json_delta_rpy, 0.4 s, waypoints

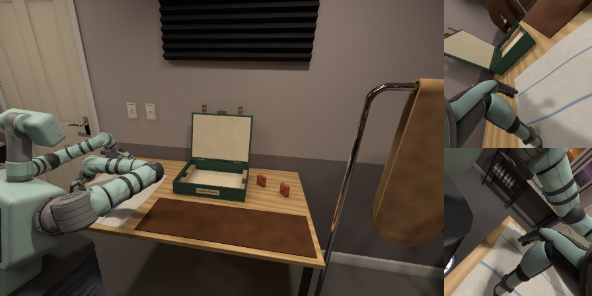R 309 118 105, -3 0 -100, -20 98 0, 81, tips 13 -10 103, 18 89 104, 3 90 105. L 659 207 101, 6 4 -100, -56 83 0, 81, tips 13 10 103, 18 -89 104, 3 -90 105. Base. Camera -174 -851 703, 84 40 -37, 44 -90 1

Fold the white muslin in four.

{"right": {"position": {"x": 0.0, "y": -0.3, "z": -20.0}, "rotation": {"roll": 0.0, "pitch": 0.1, "yaw": 0.1}, "thumb": {"thumb_x": -0.1, "thumb_y": 0.1, "thumb_z": 0.0}, "index": {"index_x": 0.1, "index_y": -0.1, "index_z": 0.0}}, "left": {"position": {"x": -0.1, "y": 0.2, "z": -17.3}, "rotation": {"roll": 0.0, "pitch": -0.4, "yaw": -0.1}, "thumb": {"thumb_x": 0.0, "thumb_y": -0.1, "thumb_z": 0.0}, "index": {"index_x": 0.1, "index_y": 0.0, "index_z": 0.0}}, "base": {"forward": 0.0, "left": 0.2, "turn_left": 0.0}}
